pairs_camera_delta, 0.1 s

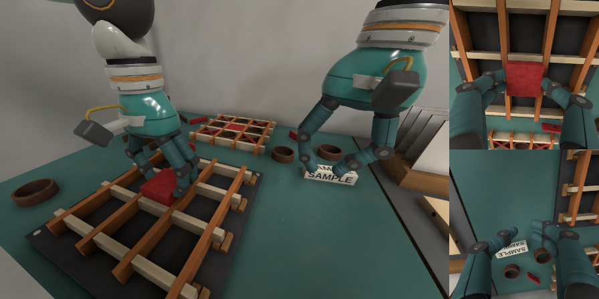R 154 20 241, -9 84 53, -91 -28 31, 20, tips 0 -19 145, 12 18 147, -12 18 147. L -102 52 274, 3 87 49, -91 -18 37, 52, tips 0 35 145, 12 -35 146, -12 -34 146. Base. Head 10 30. Camera 1059, 0 -87 -50

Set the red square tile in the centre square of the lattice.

R: position x=+0 y=+0 z=+0 grip=-1 thumb thumb_x=+0 thumb_y=+0 thumb_z=+0 index index_x=+0 index_y=+0 index_z=+0 middle middle_x=+0 middle_y=+0 middle_z=+0 | L: position x=+0 y=+4 z=+3 grip=-15 thumb thumb_x=+0 thumb_y=-35 thumb_z=-13 index index_x=+0 index_y=+29 index_z=-8 middle middle_x=+0 middle_y=+29 middle_z=-8 | base forward=+0 left=+0 turn_left=+0.0
